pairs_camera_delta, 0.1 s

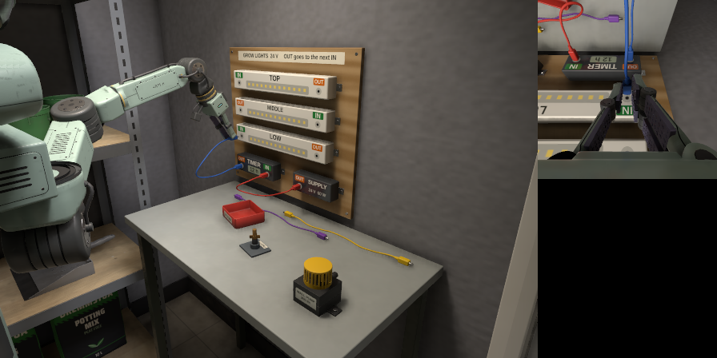R -133 -157 1247, 39 68 63, -68 -25 69, 13. Base. Camera 1323, -2 -94 -35

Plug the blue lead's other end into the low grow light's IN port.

position x=+1 y=+0 z=+1 rotation rx=+0.0 ry=+0.1 rz=+0.1 grip=-13 | base forward=+0 left=+0 turn_left=+0.0
